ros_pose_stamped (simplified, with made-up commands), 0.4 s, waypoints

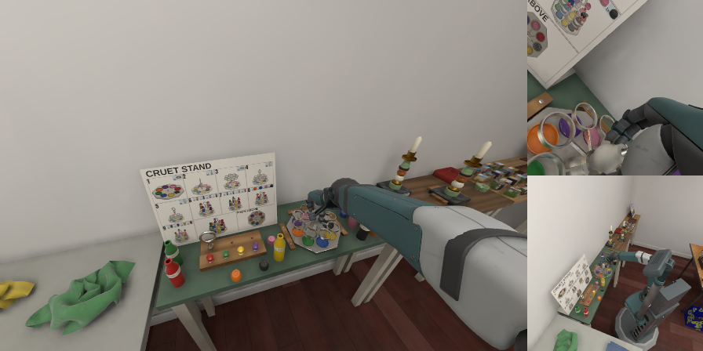R 516 254 94, 15 -10 -98, 76 65 4, 43, tips 14 18 125, 24 76 125, 7 76 125. Base. Camera 19 214 570, 74 38 -55, 46 -89 0
pose: {position: {x: 0.5158, y: 0.2540, z: 0.0944}, orientation: {x: 0.416, y: 0.905, z: -0.016, w: 0.088}}
gripper: {position: 0.0427}
thumb: {thumb_x: 0.0143, thumb_y: 0.0180, thumb_z: 0.1246}
index: {index_x: 0.0241, index_y: 0.0757, index_z: 0.1254}
middle: {middle_x: 0.0069, middle_y: 0.0757, middle_z: 0.1251}
base: {forward: 0.0000, left: 0.0000, turn_left: 0.000}

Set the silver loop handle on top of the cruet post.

pose: {position: {x: 0.5145, y: 0.2547, z: 0.1313}, orientation: {x: 0.416, y: 0.905, z: -0.016, w: 0.088}}
gripper: {position: 0.0424}
thumb: {thumb_x: 0.0146, thumb_y: 0.0174, thumb_z: 0.1246}
index: {index_x: 0.0241, index_y: 0.0754, index_z: 0.1254}
base: {forward: 0.0001, left: 0.0000, turn_left: 0.000}
